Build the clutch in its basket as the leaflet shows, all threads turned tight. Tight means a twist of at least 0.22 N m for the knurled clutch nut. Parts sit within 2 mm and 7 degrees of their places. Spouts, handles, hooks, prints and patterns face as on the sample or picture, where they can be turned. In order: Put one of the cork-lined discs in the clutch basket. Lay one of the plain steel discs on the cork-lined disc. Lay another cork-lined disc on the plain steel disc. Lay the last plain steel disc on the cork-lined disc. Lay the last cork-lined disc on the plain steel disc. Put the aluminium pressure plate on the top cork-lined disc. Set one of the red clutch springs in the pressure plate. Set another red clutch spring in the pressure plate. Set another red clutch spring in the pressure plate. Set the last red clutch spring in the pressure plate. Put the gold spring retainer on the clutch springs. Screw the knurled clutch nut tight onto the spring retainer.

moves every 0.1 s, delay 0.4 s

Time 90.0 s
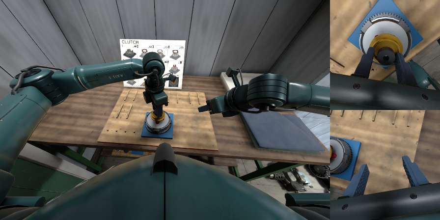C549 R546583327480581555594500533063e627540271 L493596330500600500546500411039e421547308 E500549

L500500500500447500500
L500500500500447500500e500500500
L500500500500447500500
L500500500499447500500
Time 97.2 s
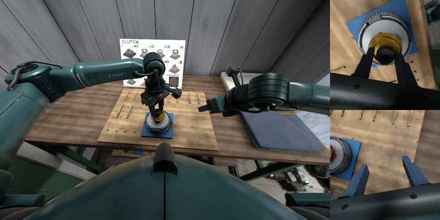C549 R546583327480581555594500533063e627540271 L492596330500600500444500417039e421544309 E500549

L500500500501447500500
L500500500501447500500
L500500500500447500500
L500500500499447500500
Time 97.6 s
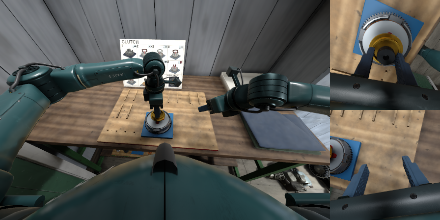C549 R546583327480581555594500533063e627540271 L493596330500600499518500402039e421545309 E500549

L501500500500447500500
L501500500500447500500
L500500500500447500500
L500500500500446500500
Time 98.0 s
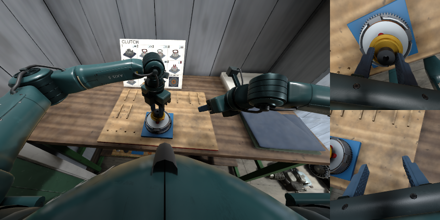C549 R546583327480581555594500533063e627540271 L492596330500600500583500444039e421546308 E500549

L500500500500447500500
L500500500500447500500
L500500500500447500500
L500500500500447500500
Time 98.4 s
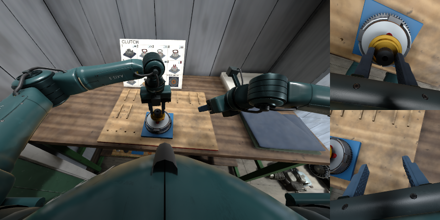C549 R546583327480581555594500533063e627540271 L493596330500600500598500519039e421548308 E500549

L500500500500450500500
L500500500500468500500
hold
L500500500500498500500
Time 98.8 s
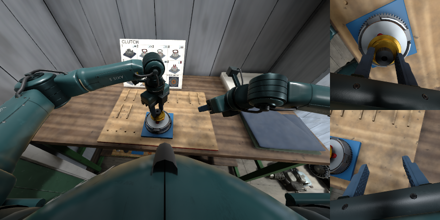C549 R546583327480581555594500533063e627540271 L493596330500600501556499583039e421549308 E500549

hold
hold
L500500500500501500479
hold
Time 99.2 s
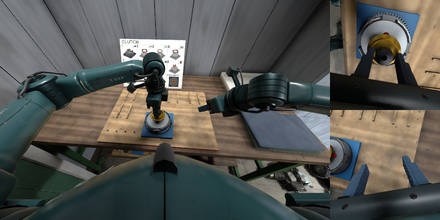C549 R546583327480581555594500533063e627540271 L493596330500600501512499599039e421550308 E500549

hold
hold
L500500501500501500500
L500500501500511500500
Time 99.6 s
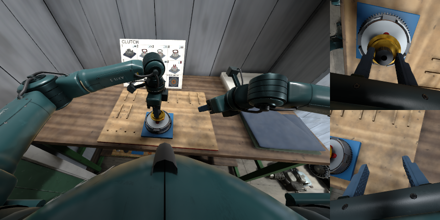C549 R546583327480581555594500533063e627540271 L493596330500600501512499599036e421550308 E500549

L500500501500525500500
L500500501500538500500
L500500501500548500500
L500500501500552500500
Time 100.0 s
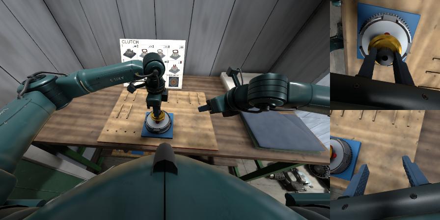C549 R546583327480581555594500533063e627540272 L493596330500600501513499599031e421550308 E500549

L500500501500553500500
L500500501500553500500
L500500501500553500500
L499500500500553500500
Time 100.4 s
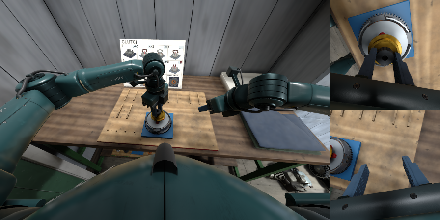C549 R546583327480581555594500533063e627540272 L493596330500600500552499585031e421549308 E500549

L499500500500553500500
L499500500500553500500
L499500500500553500500
L499500501500554500500
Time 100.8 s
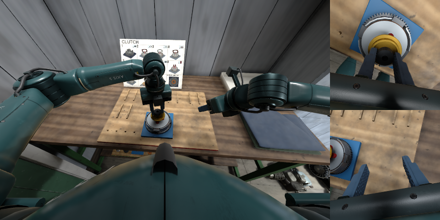C549 R546583327480581555594500533063e627540272 L493596330500600500599500514031e421548308 E500549

L499500501500554500500
L499500501500553500500
L498500501500553500500
L498500501500553500500
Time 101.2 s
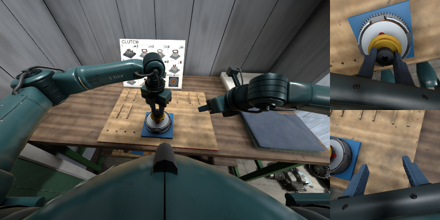C549 R546583327480581555594500533063e627540271 L493596330500600500580500440031e421547309 E500549

L498500501500553500500
L498500501500553500500
L498500501500553500500
L498500501500553500500
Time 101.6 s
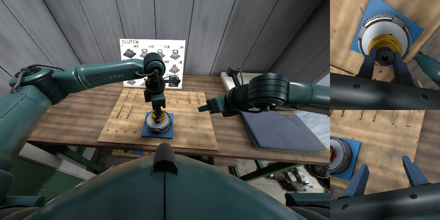C549 R546583327480581555594500533063e627540272 L493596330500600500513500401031e421546309 E500549

L498500502500553500500
L498500502500553500500
L498500502500552500500
L499500502500553500500
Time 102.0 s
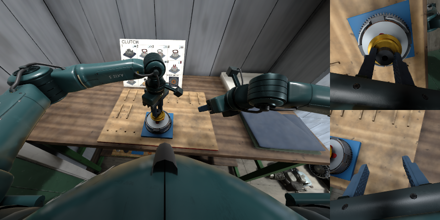C549 R546583327480581555594500533063e627540272 L493596329500600500447500415031e421545309 E500549

L499500502500553500500
L499500502500553500500
L499500502500553500500
L499500502500553500500
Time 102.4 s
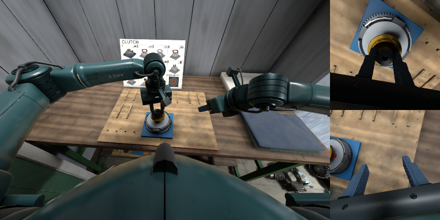C549 R546583327480581555594500533063e627540272 L493596329500600500403500477031e421544309 E500549

L499500502500549500500
L499500502500532500500
hold
hold
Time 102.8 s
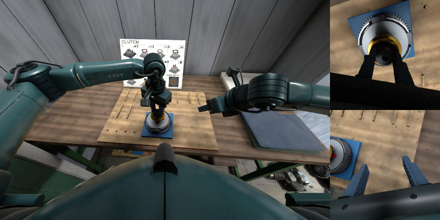C549 R546583327480581555594500533063e627540272 L493596329500600500421499561031e421543309 E500549

hold
L500500501500500500510
L500500501500500500508
hold
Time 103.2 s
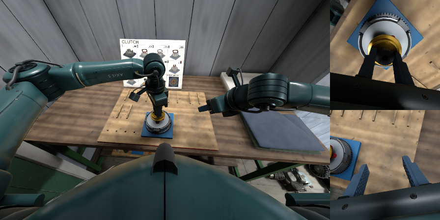C549 R546583327480581555594500533063e627540272 L493596330500600501458499591031e421543309 E500549

L500500500
L500500500500493500500
L500501500500482500500
L500501500500468500500
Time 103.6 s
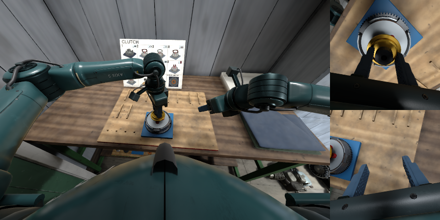C549 R546583327480581555594500533063e627540271 L493596330500600501458499591039e421543309 E500549

L500500500500456500500e500499500
L500499500500450500500
L500500500500447500500
L500501499500447500500
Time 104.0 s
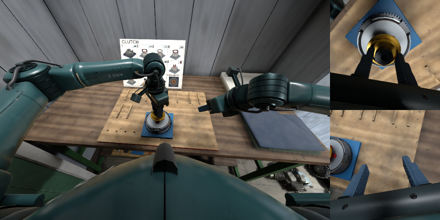C549 R546583327480581555594500533063e627540271 L493596330500600501442499581039e421543309 E500549

L500500500500447500500
L500499500500447500500
L500500500500446500500
L500500500500446500500
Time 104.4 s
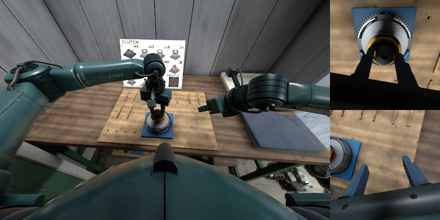C549 R546583327480581555594500533063e627540271 L493597330500600500405499530039e421543309 E500549

L500500500500447500500
L500500500501447500500
L500500500501447500500
L500500500500447500500
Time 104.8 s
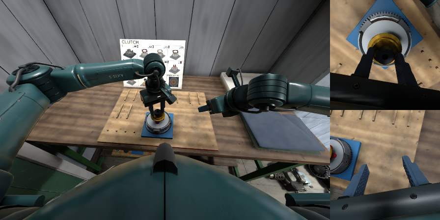C549 R546583327480581555594500533063e627540271 L493597330499600500411499454039e421544309 E500549

L500500500500447499500
L500500500500447500500
L500500500500447500500
L500500500500446500500e500500500
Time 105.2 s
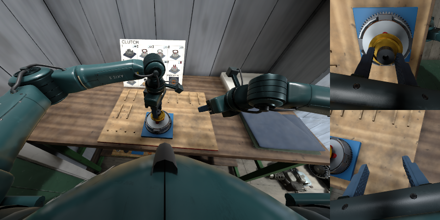C549 R546583327480581555594500533063e627540271 L493597330500600500480500402039e421545309 E500549

L500500500500447500500
L500500500500447500500
L500500500500447500500
L500500500500447500500
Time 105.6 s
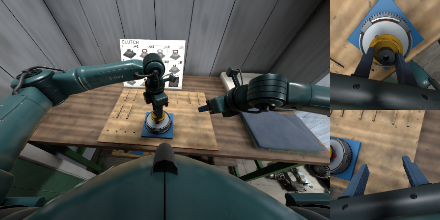C549 R546583327480581555594500533063e627540271 L493597330500600500555500416039e421547308 E500549

L500500500500447500500
L500500500500447500500
L500500500500446500500
L500500500500446500500
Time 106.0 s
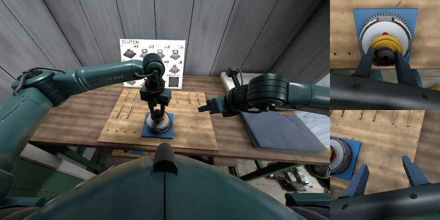C549 R546583327480581555594500533063e627540271 L493597330500600500598500480039e421548308 E500549

L501500500500447500500
L501500500500447500500
L500500500500447500500
L499500500500459500500
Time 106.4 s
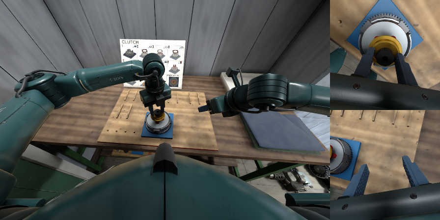C549 R546583327480581555594500533063e627540271 L492597330500600500583500556039e421549308 E500549

L500500500500479500500
hold
hold
hold
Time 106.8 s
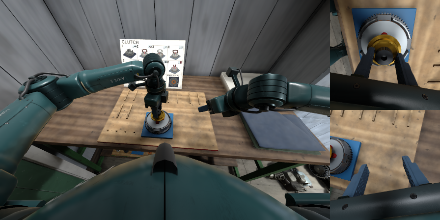C549 R546583327480581555594500533063e627540271 L493597330500600501529499596039e421551308 E500549

L500500500500500500479
hold
hold
hold
hold
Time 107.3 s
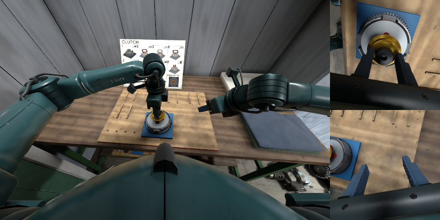C549 R546583327480581555594500533063e627540271 L493597330500600501511499599039e422552308 E500549

hold
L500500501500507500500
L500500501500519500500
L500500501500533500500
L500500501500546500500
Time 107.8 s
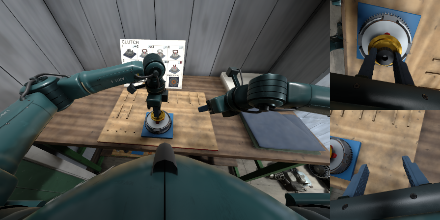C549 R546583327480581555594500533063e627540272 L493597330500600500511500599031e422552308 E500549

L500500501500554500500
L500500501500556500500
L500500501500556500500
L500500501500555500500
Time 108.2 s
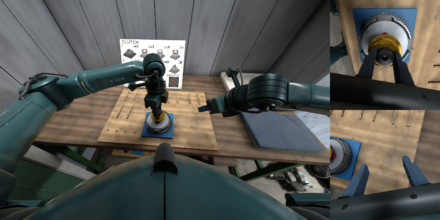C549 R546583327480581555594500533063e627540272 L493597330500600500529500596031e421551308 E500549

L499500501500556500500
L499500500500556500500
L499500500500556500500
L499500500500556500500
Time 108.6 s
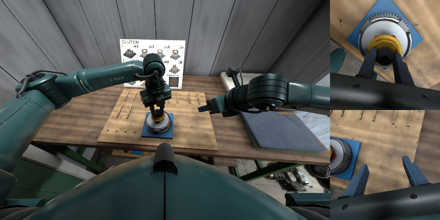C549 R546583327480581555594500533063e627540272 L493597330500600500592500538031e421549308 E500549

L499500501500556500500
L499500501500556500500
L499500501500557500500
L499500501500557500500
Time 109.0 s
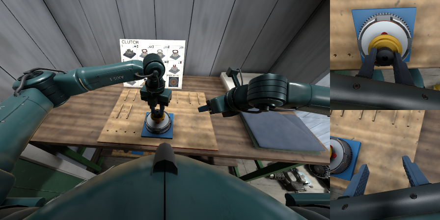C549 R546583327480581555594500533063e627540271 L493597330500600500591500458031e421548308 E500549

L498500501500556500500
L498500501500556500500
L498500501500555500500
L498500501500556500500
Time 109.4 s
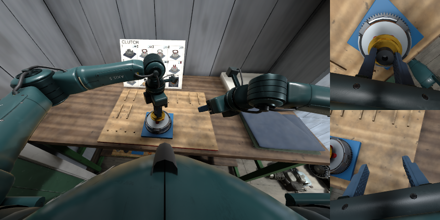C549 R546583327480581555594500533063e627540272 L493597330500600500530500405031e421546309 E500549

L498500501500556500500
L498500502500556500500
L499500502500557500500
L499500502501556500500
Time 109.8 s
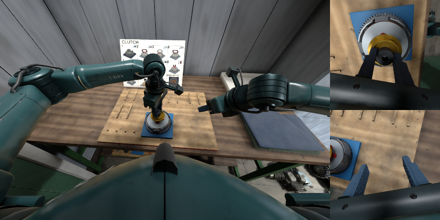C549 R546583327480581555594500533063e627540272 L493597329500600500460500408031e421545309 E500549

L499500502501556500500
L499500502501557500500
L499500502501545500500
L499500501500523500500
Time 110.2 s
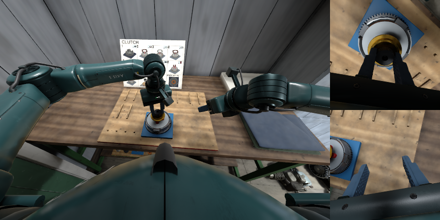C549 R546583327480581555594500533063e627540272 L493597329500600500403500477031e421544309 E500549

hold
L498500499500503500500
hold
hold
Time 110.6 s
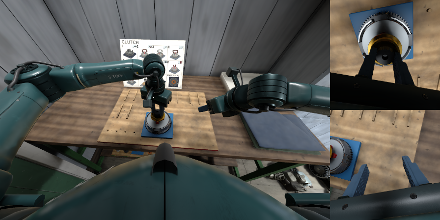C549 R546583327480581555594500533063e627540271 L493597330500600501413500549031e421544309 E500549

L498500499500502501524
hold
hold
L500500500
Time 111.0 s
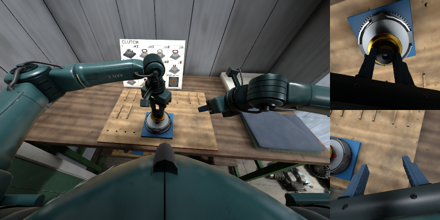C549 R546583327480581555594500533063e627540271 L493597330501600501416500554031e420544309 E500549

hold
hold
hold
hold
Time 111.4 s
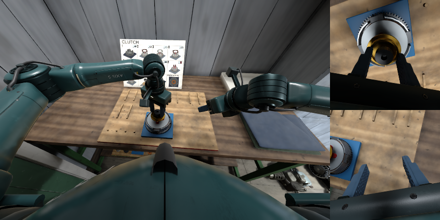C549 R546583327480581555594500533063e627540271 L493597330500600501416499555049e421543309 E500549

L500493500
L500479500
L494466499
L483459499
L472461498
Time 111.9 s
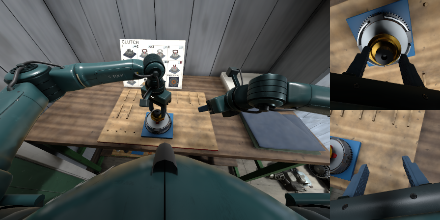C549 R546583327480581555594500533063e627540271 L493597330500600501417499555055e421543309 E500549

L465471497e471483487
L466482498
L475490498
L486495499
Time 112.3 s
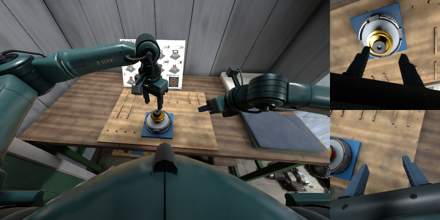C549 R546583327480581555594500533063e627540271 L489584330500600501417499555055e418537308 E500549

L495498500
hold
hold
hold
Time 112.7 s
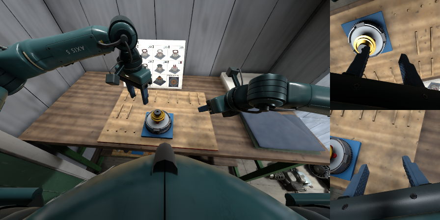C549 R546583327480581555594500534063e627540271 L476575328500600501417500555055e407532303 E500549

hold
hold
hold
hold
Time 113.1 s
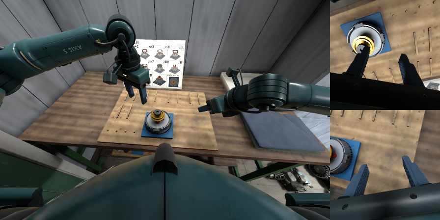C549 R546583327480581555594500533063e627540271 L475574328500600501417499555055e406532302 E500549

hold
hold
hold
hold
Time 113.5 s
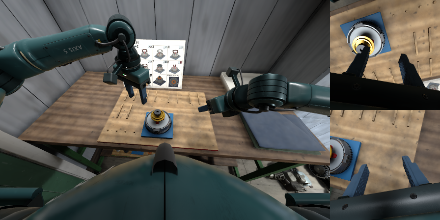C549 R546583327480581555594500533063e627540271 L475574328500600501417499555055e406532302 E500549

done
